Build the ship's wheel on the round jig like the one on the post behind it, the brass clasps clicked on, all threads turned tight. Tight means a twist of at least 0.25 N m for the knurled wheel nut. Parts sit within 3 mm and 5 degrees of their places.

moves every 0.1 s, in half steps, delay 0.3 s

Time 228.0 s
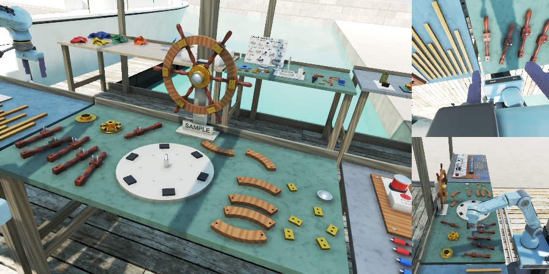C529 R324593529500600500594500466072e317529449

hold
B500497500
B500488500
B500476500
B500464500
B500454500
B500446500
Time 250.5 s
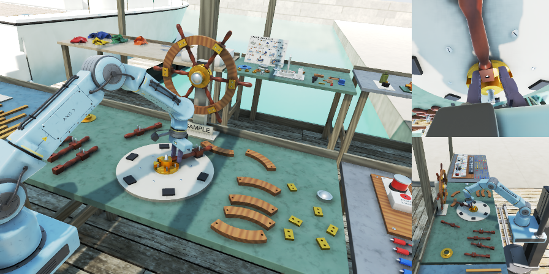C529 R479654484490599490564499423030e431561444

R492450499
R477436497500498500504
R438448488502494498500
R399472481502490498500
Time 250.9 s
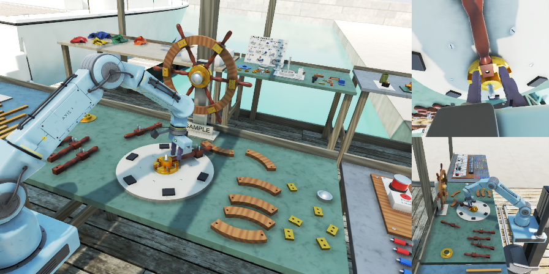C529 R478651484490599490564499423030e430559443

R378486477502488498500
R376496475504486498500
R376500475504484498500
R374498476504484498500
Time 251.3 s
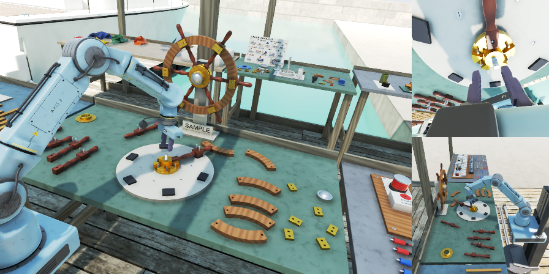C529 R465640482491599491567499426034e420547438

R378500477504486498500
R380500475504484498500
R378500475504484498500
R376500477504484498500
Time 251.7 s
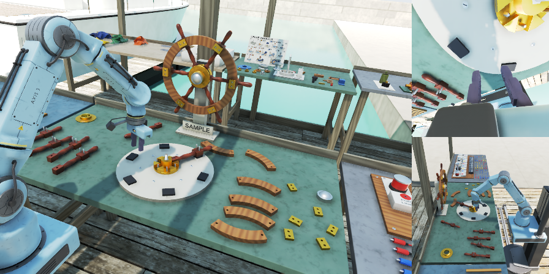C529 R438640476494600493575499434034e404535431

R378500477504484498500
R376500475504484498500
R378502477504486498500
R378510477504488498500
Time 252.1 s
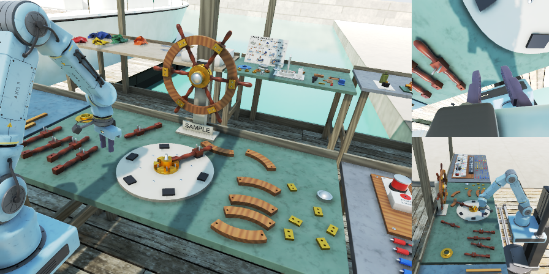C529 R412640470497600496582500443034e391528423

R391524480504488499500
R413536483502490500500
R446542491
R475536495500498500500
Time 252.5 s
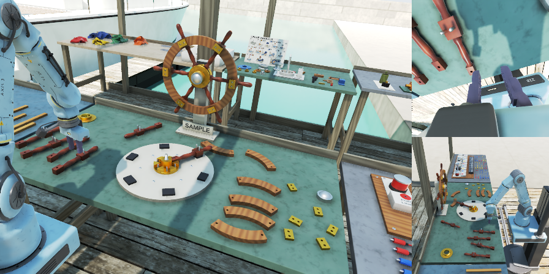C529 R385641465500600499588499452034e379524417

R492524499
R498510500
hold
hold
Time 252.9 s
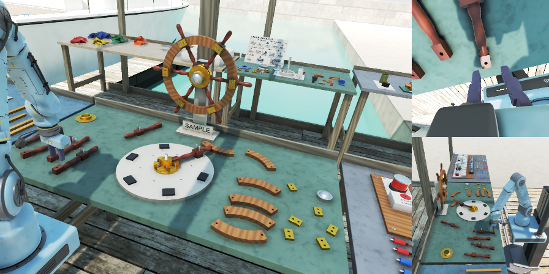C529 R372649462500600500590499456034e373527421

R500500500
hold
R500502500
R500514500
R500526500
R500536500
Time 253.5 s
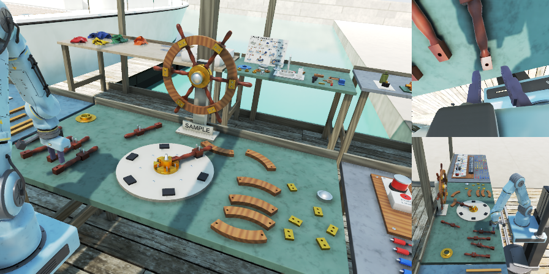C529 R371650462500600500590500456034e372528423

R502538500
R502528500
R500514500
R500504498
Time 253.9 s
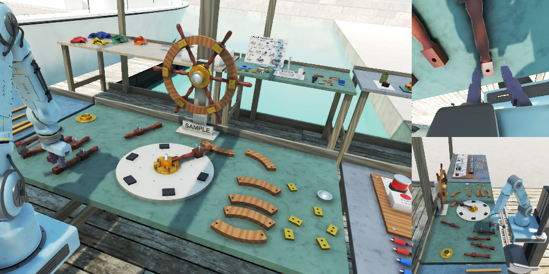C529 R371656462500600500590500456034e372530427

hold
hold
R500500500500498500466
hold
hold
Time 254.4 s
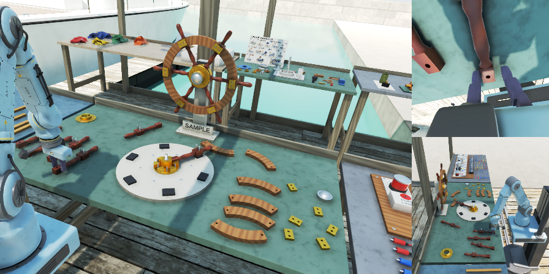C529 R371659462500600500590500456034e372533431

hold
hold
hold
hold
